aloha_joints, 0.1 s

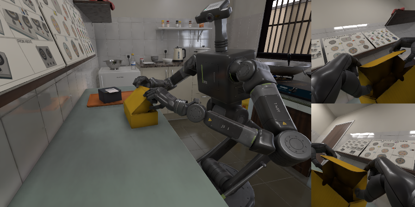R joints 29 54 -33 127 23 -2 39, 480 -90 939, 56 71 -43, 34 27 90, 29, tips 15 16 124, 15 77 125, 7 44 74, -10 40 66, -21 39 60. L joints 25 51 -28 128 36 -5 23, 480 93 936, 58 -69 -43, -35 27 -90, 29, tips 15 -16 125, 15 -77 126, 6 -43 74, -10 -41 66, -22 -39 60. Torso joints 183. Base. Camera 669 782 1169, -29 -90 -33, -95 31 -1
[0.431, 0.889, -0.492, 2.232, 0.631, -0.092, 0.408, 0.30, 0.015, -0.016, 0.125, 0.015, -0.077, 0.126, 0.006, -0.043, 0.074, -0.010, -0.041, 0.066, -0.022, -0.039, 0.060, 0.502, 0.938, -0.572, 2.211, 0.398, -0.032, 0.688, 0.31, 0.015, 0.016, 0.124, 0.015, 0.077, 0.125, 0.007, 0.044, 0.074, -0.010, 0.040, 0.066, -0.021, 0.039, 0.060, 0.183, 0.000, 0.000, 0.000]

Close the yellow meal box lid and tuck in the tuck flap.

[0.432, 0.888, -0.493, 2.232, 0.632, -0.093, 0.409, 0.29, 0.015, -0.016, 0.125, 0.015, -0.075, 0.125, 0.006, -0.044, 0.073, -0.010, -0.041, 0.065, -0.021, -0.039, 0.059, 0.521, 0.954, -0.590, 2.209, 0.405, -0.026, 0.692, 0.30, 0.015, 0.017, 0.124, 0.015, 0.077, 0.125, 0.006, 0.044, 0.074, -0.010, 0.040, 0.066, -0.021, 0.039, 0.059, 0.183, 0.000, 0.000, 0.000]
